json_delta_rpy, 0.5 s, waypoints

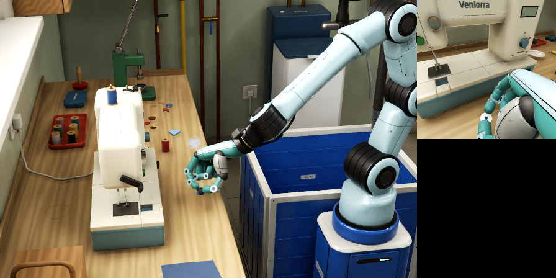R 372 -526 79, 38 -37 -85, -70 -72 0, 6, tips 21 38 128, 22 70 130, 8 54 76, -12 51 68, -26 50 61. Camera 1788 -690 952, -89 12 -45, 14 99 -1

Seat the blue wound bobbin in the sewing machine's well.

{"arm": {"position": {"x": 53.9, "y": -99.4, "z": 21.0}, "rotation": {"roll": 0.1, "pitch": 0.5, "yaw": -25.3}, "grip": 0.00, "thumb": {"thumb_x": 1.0, "thumb_y": 5.0, "thumb_z": -2.0}, "index": {"index_x": 0.6, "index_y": -4.0, "index_z": -2.0}, "middle": {"middle_x": 0.0, "middle_y": 0.4, "middle_z": -0.6}, "ring": {"ring_x": -0.1, "ring_y": 0.1, "ring_z": -0.1}, "little": {"little_x": 0.5, "little_y": 0.0, "little_z": 0.1}}}
